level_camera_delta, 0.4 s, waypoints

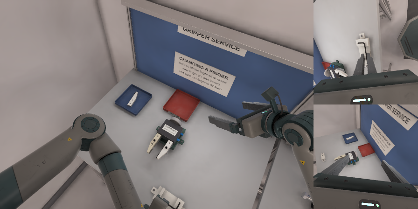R 242 564 369, -29 71 64, 91 0 41, 128. L 21 865 137, 28 87 42, -48 50 -72, 10. Base. Camera 906, -1 81 58, 100 1 0

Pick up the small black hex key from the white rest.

R499500501 L504520510500500499500 B500500500
